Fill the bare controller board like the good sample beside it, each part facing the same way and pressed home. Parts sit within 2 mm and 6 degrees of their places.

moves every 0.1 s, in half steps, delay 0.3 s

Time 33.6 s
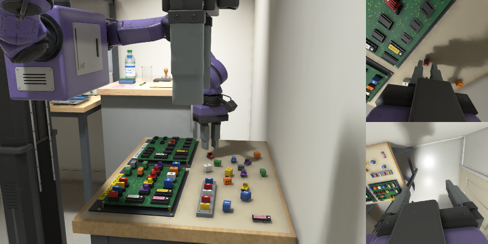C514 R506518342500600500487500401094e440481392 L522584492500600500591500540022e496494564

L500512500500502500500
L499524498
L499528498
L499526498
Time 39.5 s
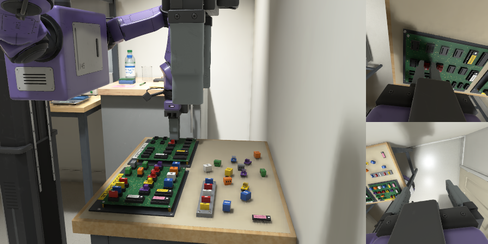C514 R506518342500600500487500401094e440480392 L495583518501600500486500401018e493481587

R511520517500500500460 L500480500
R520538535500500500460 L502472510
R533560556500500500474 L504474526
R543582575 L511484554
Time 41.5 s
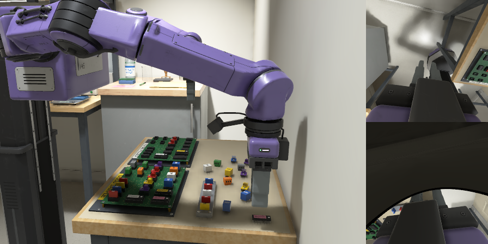C514 R540580400500600500486500401028e460497402 L510564588501600499486499401018e450483641

L499498503
R500500500
hold
R500502500
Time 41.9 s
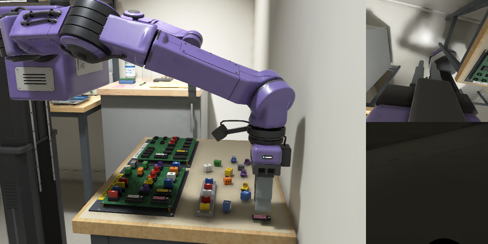C514 R542584402500600500486500401028e463499405 L511563593501600500486500401018e447486642

R499514498
R499528498
R499536498
R500534500
R500522500
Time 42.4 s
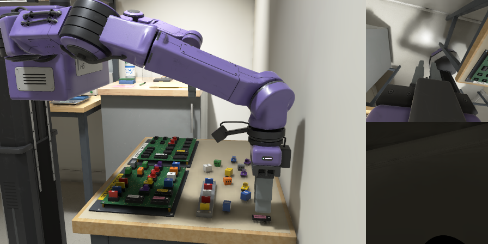C514 R542585402500600500486500401028e463500405 L511563593501600500486500401018e446485642

R500512500500500500472
hold
hold
hold
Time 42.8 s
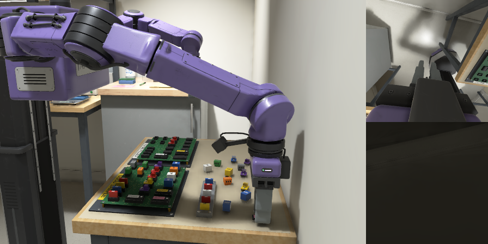C514 R542590402500600500486500401026e464503407 L511563593501600500486500401018e446485642

R500496500
R500470500
R499446503
R490444517e481466480
R479462539
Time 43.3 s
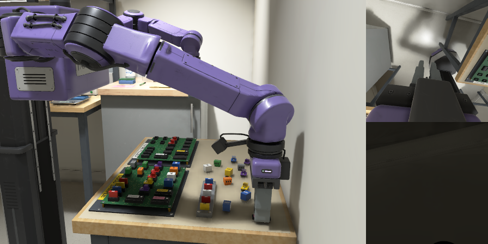C514 R542589402500600500486500401013e464502407 L511563593500600500486500401018e447485642

R462482571
R448494601
R434498627e473462481
R426498644
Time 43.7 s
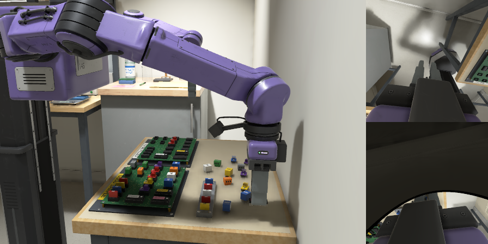C514 R539582408501600499486500401013e461496403 L511563593500600500486500401018e447485642

R422488650
R421480652e500458511
R421476652e508458520
R421478652e516462528
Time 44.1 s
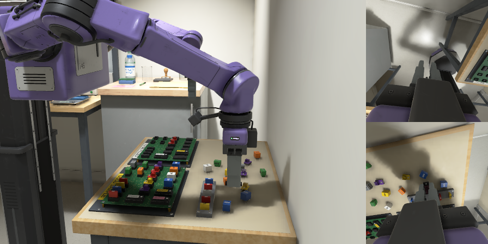C514 R529581427501600499486499401013e458491401 L511563593500600500486500401018e447485642

R421484652e527464541
R422492650e536468552
R429498640e538472558
R436502625e540480562
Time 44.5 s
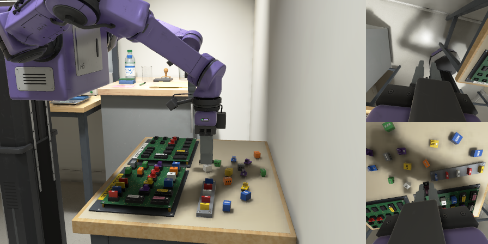C514 R515578452501600499486499401013e458484403 L511563593500600500486500401018e447485642

R450508597
R465516568
R480532536
R491540516
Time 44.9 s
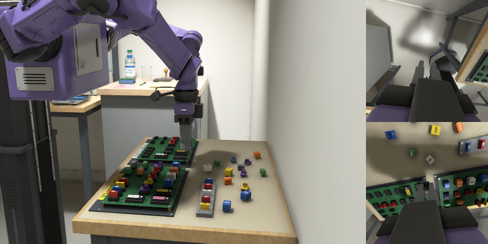C514 R502577477500600499486499401013e466478415 L511563593500600500486500401018e447485642

R497534503
hold
hold
hold
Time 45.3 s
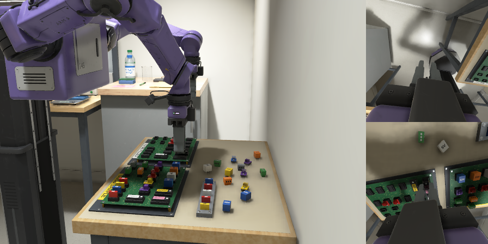C514 R500582481500600500486500401013e468479419 L511563593501600500486500401018e447485642

R500500500
hold
hold
R502502499
R502504499499500498500
